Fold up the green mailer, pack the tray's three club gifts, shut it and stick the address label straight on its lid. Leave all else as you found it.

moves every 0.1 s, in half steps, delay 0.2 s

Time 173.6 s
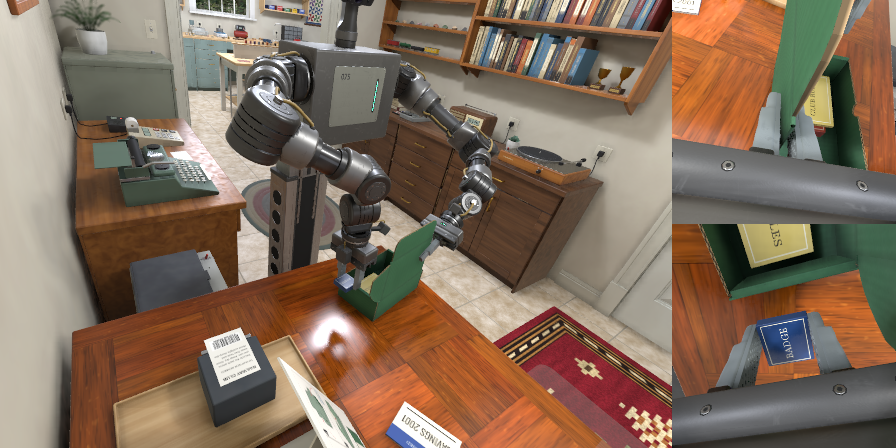C530 R531641421504600504570500429044e476543397 L576632439435550442433500574008e639582538

R577504568502500499500e596512531
R561524551
R537548532
R515558515
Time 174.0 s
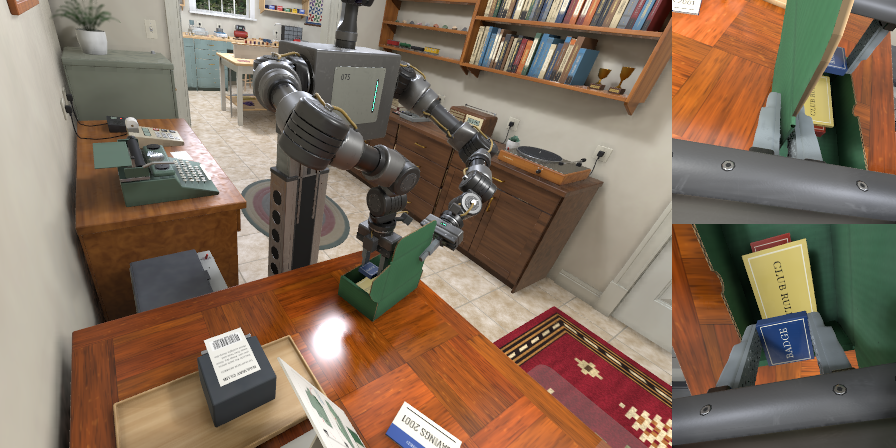C530 R549643436503600504570500429044e501546404 L576632439435550442433500574008e639582538

R502556504
R499544498
R500530500500500500510
R500514500
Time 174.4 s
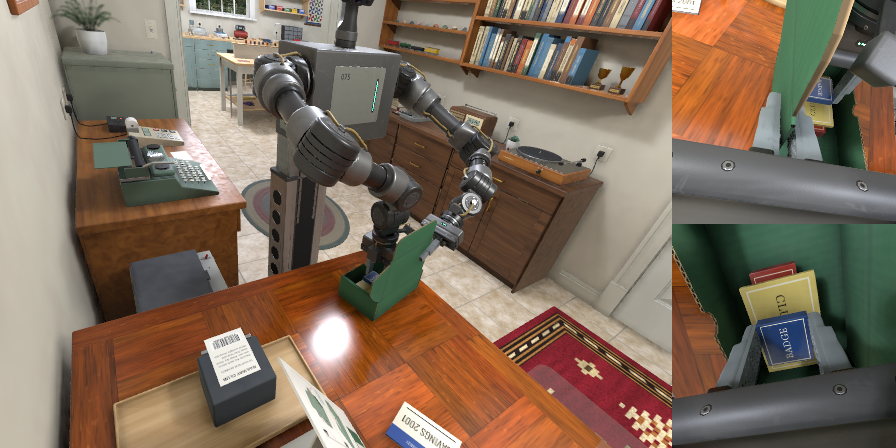C530 R550655438504600504570500429044e504555406 L576632439435550442433500574008e639582538

hold
hold
hold
hold
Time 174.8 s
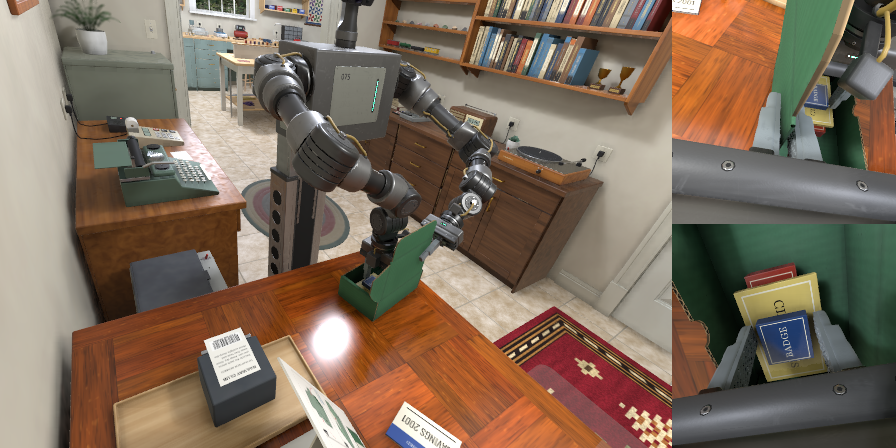C530 R550657438504600504570500429054e504556406 L576632439435550442433500574008e639582538

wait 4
R498464501
R496430502499500498497
R494414497505500493500e465436476
R484416491515500485500
R474420480531500472496
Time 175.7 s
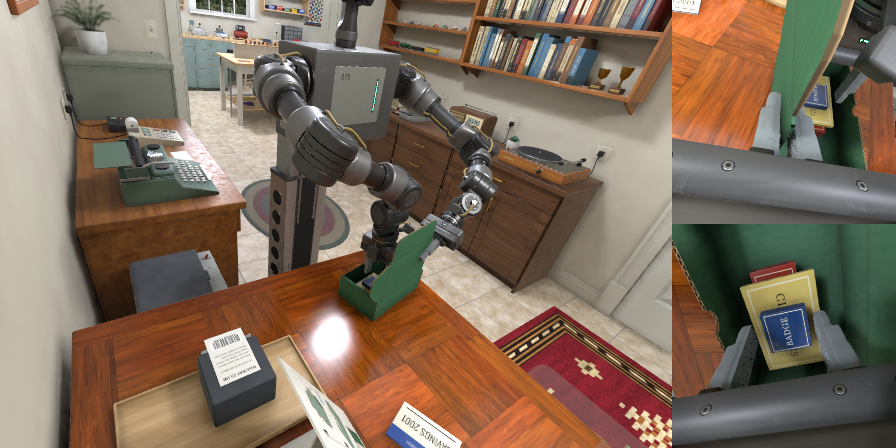C530 R550647438505600504571499429054e501548404 L576632439435550442433500574008e639582538

R464424471541500462492
R460426467547500457500
R463426468546500455497
R473430467546500453500
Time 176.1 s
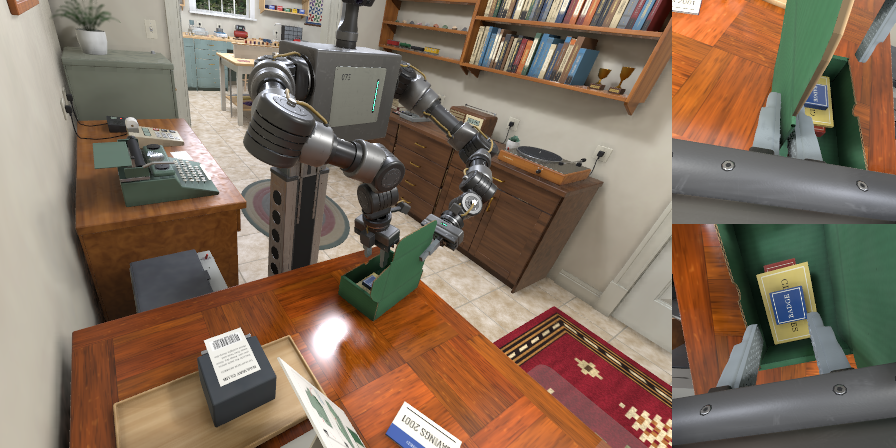C530 R544631434526593525570500429043e467544397 L576632439435550442433500574008e639582538

R485438463546500453500
R502452456546500455500e431526516
R517464450548500454496e472536510
R526472446548500454500
